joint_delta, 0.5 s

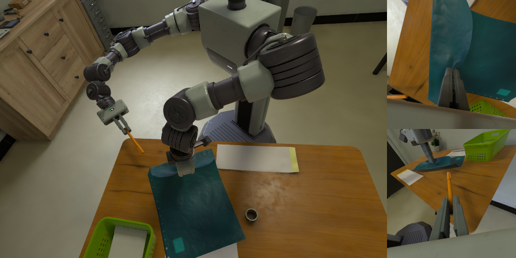R joints 75 34 -75 73 -45 39 -130, 608 -18 823, 0 93 -36, 100 0 0, 9. L joints -51 144 42 100 -53 28 128, 532 251 819, 4 -13 -99, 41 91 -10, 2. Torso joints 523. Camera 640 561 1450, -30 -53 -79, -78 61 -12

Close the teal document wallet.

R500500500500500500500492 L542499455412470584395499
